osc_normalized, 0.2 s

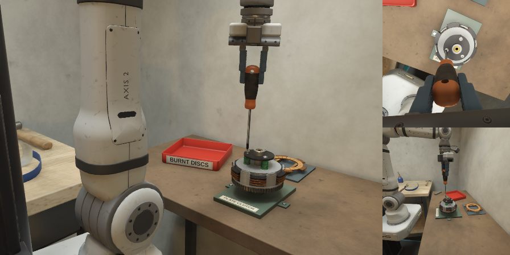R 430 53 297, -1 0 -100, 61 -80 0, 31. Camera -158 -445 384, 61 75 -26, 78 -63 2

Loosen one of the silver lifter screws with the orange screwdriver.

[0.000, 0.010, -0.001, -0.001, 0.000, -0.706, 1.00]
